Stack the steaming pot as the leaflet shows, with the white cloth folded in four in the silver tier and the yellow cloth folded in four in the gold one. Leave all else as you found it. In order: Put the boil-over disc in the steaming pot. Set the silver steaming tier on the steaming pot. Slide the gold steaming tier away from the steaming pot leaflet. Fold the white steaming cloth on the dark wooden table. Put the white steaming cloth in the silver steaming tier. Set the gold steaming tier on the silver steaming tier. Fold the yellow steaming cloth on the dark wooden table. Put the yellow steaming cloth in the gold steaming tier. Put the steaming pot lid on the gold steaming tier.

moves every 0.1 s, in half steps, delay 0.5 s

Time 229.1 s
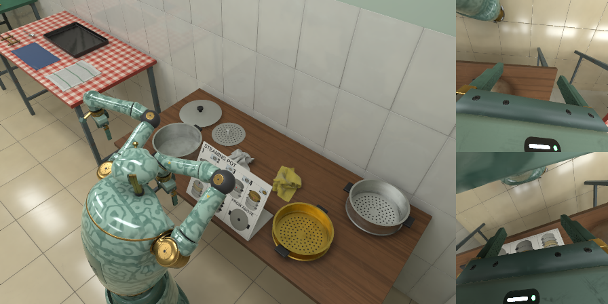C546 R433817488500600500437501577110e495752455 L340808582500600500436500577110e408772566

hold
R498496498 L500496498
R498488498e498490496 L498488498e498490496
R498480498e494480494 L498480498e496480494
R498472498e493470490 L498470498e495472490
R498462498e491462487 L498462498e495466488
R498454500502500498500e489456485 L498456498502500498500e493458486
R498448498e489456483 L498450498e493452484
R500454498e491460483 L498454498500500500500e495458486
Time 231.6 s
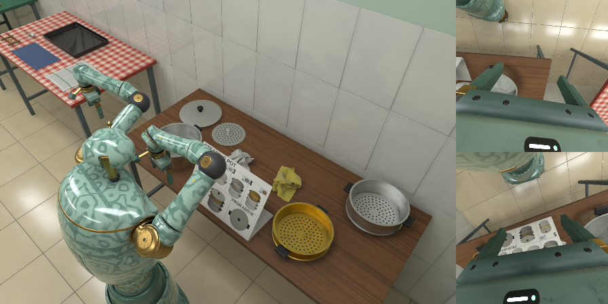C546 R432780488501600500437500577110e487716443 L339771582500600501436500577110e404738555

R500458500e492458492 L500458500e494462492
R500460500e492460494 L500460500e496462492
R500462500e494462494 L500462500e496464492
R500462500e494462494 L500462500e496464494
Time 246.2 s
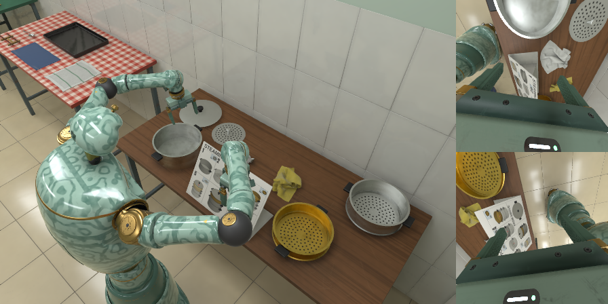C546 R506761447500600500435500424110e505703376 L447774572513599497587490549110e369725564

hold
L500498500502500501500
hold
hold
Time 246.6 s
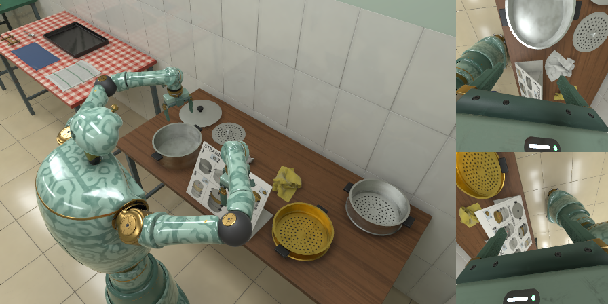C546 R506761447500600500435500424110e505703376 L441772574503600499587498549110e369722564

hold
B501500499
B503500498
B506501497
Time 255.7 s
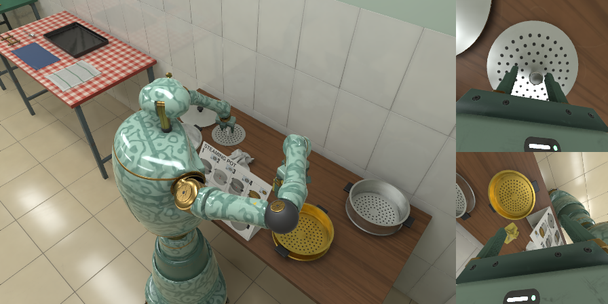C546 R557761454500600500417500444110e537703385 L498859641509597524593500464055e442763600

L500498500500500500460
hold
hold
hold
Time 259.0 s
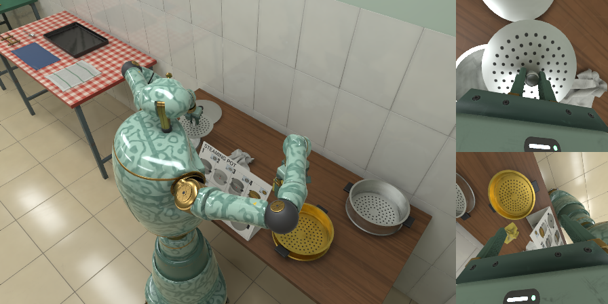C546 R557761454500600500417500444110e537703385 L451822616510596524593500464025e387727601

L481500490
hold
hold
hold
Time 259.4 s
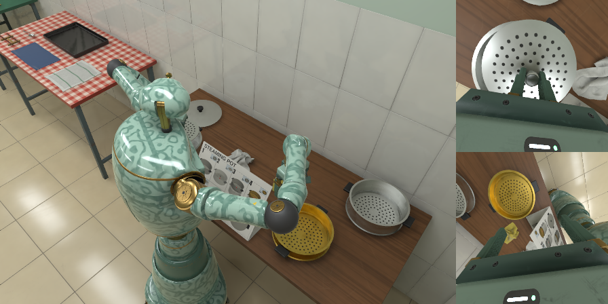C546 R557761454500600500417500444110e537703385 L434822607510597524593500464025e375719592

hold
L504508498
L510522495
L512548497
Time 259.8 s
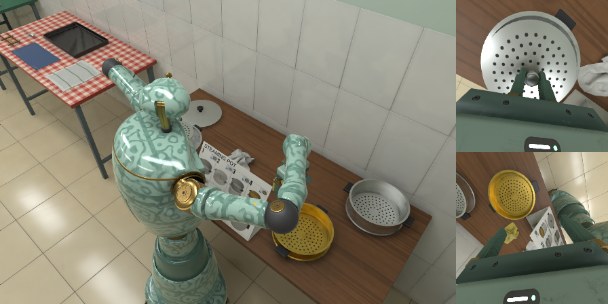C546 R557761454500600500417500444110e537703385 L427822603510597524593500464025e372717589

L508572497
L504588498
L500592498
L500582496
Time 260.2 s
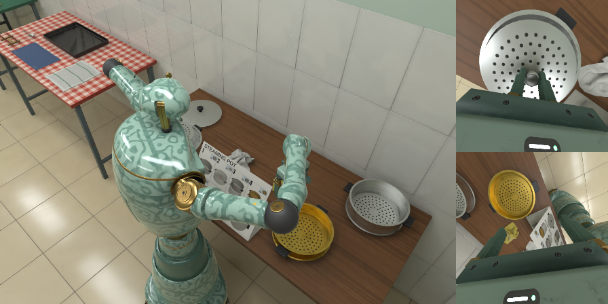C546 R557761454500600500417500444110e537703385 L428824602509597524593500464025e373717590

L500568496
L498550496
L498536498
L498524498
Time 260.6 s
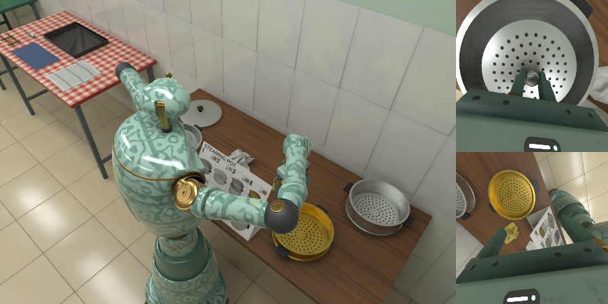C546 R557761454500600500417500444110e537703385 L430841602510597524593500464025e382727598

L500514498
hold
hold
hold
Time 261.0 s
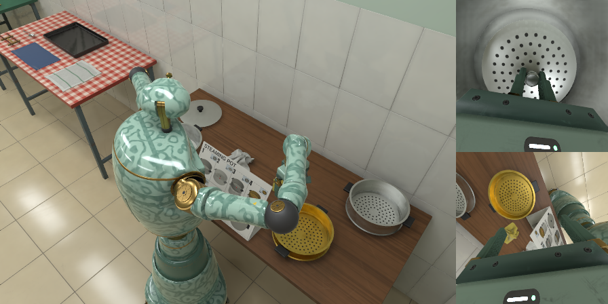C546 R557761454500600500417500444110e537703385 L430855602510597524593500464025e395737604

L500498500
L500500500
L500502498
L500502498
L498502500
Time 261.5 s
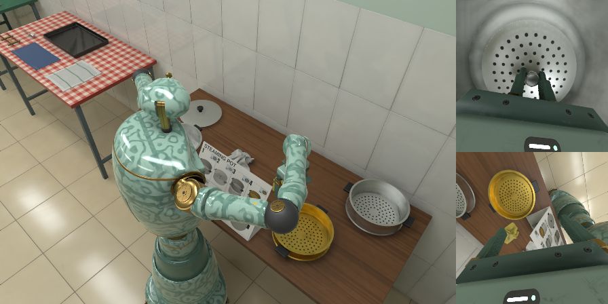C546 R557761454500600500417500444110e537703385 L429859602509597524593500464025e398740605

L498502500500502500522
hold
hold
hold
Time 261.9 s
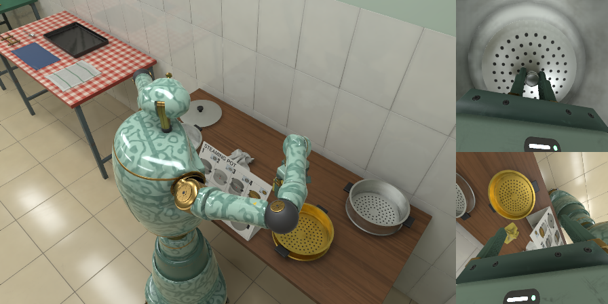C546 R557761454500600500417500444110e537703385 L430859602510597524593500464025e398741605

L500496500
L502484500
L500466500
L498438500
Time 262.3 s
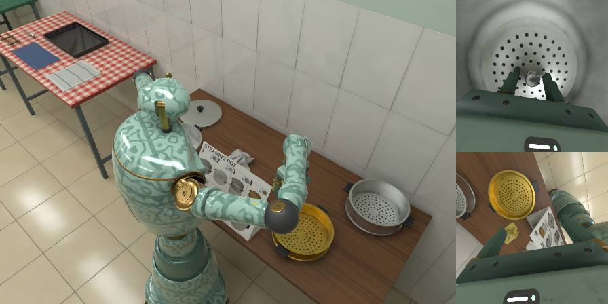C546 R557761454500600500417500444110e537703385 L429860602510597524593500464047e399741605

L500414500
L500400500
R500500500500500500494 L500396500
L504396502
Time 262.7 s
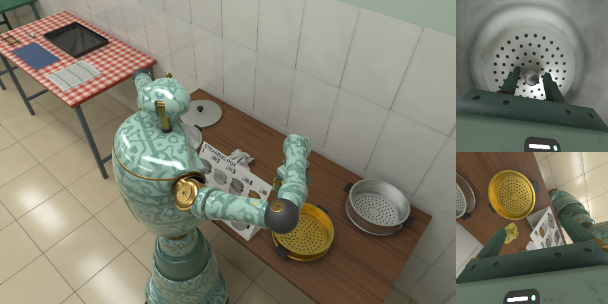C546 R557761454500600500417500444110e537703385 L430857602510597524593500463047e398740605

R500500504500498500483 L510402501500502500500
R502502516498492498500 L530416499502506500500
R505506528496488496483 L554432496502512498500
R508508541495484494500 L578452496504518498500
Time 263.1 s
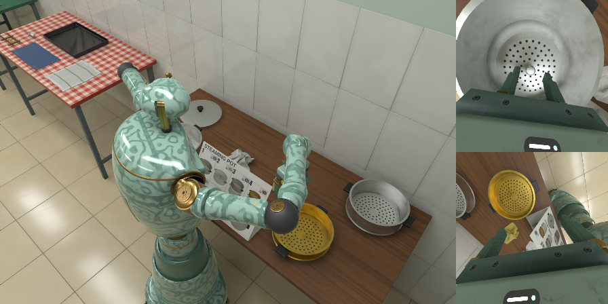C546 R557761454500600500417500444106e537703385 L429838602510597524593500463047e384728599

R509510551495478492483 L596462494504522498497
R509510553495476492500 L604468493504524496500
R509510551493476493491 L606468493506524495500
R509510551493478493500 L606466493506524495500
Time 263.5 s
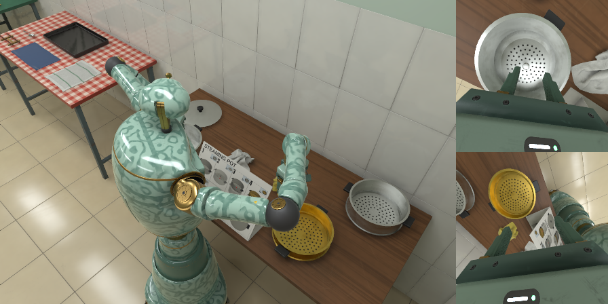C546 R557761456501600498420500440073e538702387 L434818601511596525592500460047e375716592

R511510553495478492500 L604466491504524496500
R509510553495476492500 L602468492504524496500
R509510553495476492500 L604468491506524495500
R509510553497478492500 L604466491503524494500
